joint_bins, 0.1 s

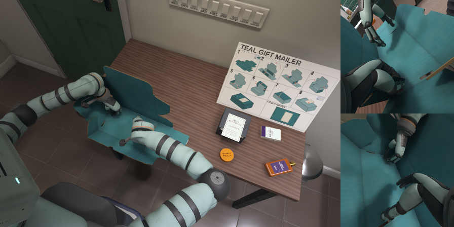R joints 79 55 -74 117 70 -67 72, 493 -63 840, -4 2 -100, 82 57 -1, 75, tips 13 -4 104, 18 83 105, 3 84 106. L joints 63 35 -40 86 102 -103 0, 540 96 813, -4 25 -97, -15 96 25, 0, tips 16 -34 103, 16 -43 103, 3 -43 103. Torso joints 181. Base. Camera 176 -320 1686, 46 17 -87, 37 -93 2

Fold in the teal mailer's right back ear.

118 141 134 131 126 147 121 224 128 129 128 128 128 128 128 128 128 128 128 128 128 128 128 128 0 128 127 127 128 128 128 128 128 128 128 128 128 128
